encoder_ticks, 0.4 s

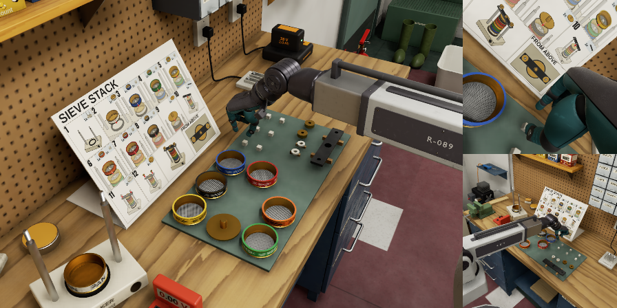R joints 4 86 91 0 -49 -12, 729 -35 79, 1 -14 -99, 99 11 -1, 10, tips 15 27 122, 15 68 123, 6 36 87, -9 32 78, -18 32 70. Torso joints 700. Base. Camera 179 751 794, 46 -62 -64, -80 -60 0
2088,3027,91,2043,1494,1907,10,15,27,122,15,68,123,6,36,87,-9,32,78,-18,32,70,700,0,0,2048

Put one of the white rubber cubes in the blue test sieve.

2131,3005,97,2081,1515,1841,9,15,28,121,15,67,123,6,37,87,-9,32,78,-18,32,71,700,0,0,2048
